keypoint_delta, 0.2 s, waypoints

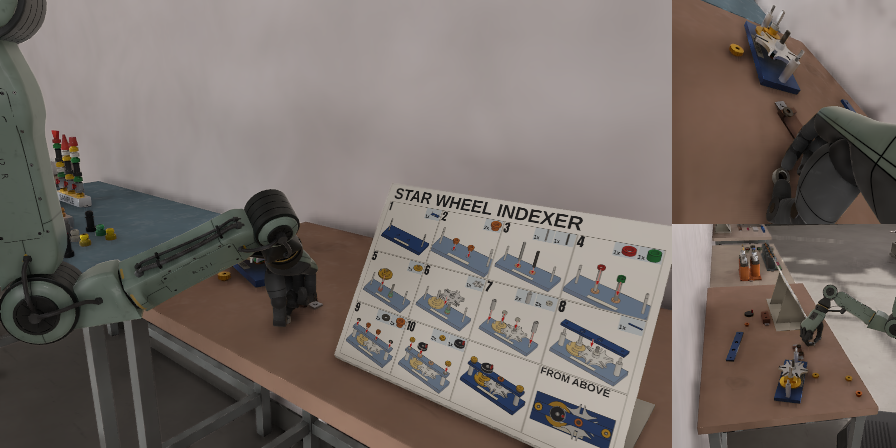R -95 439 905, 0 100 0, 19 0 98, 6, tips 22 37 129, 24 72 132, 8 52 89, -13 48 79. Base. Camera 442, 0 27 96, 100 1 0

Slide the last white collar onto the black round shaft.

R500501500501500504500500495t501503498i500498498m500500496r500500497 B499500500
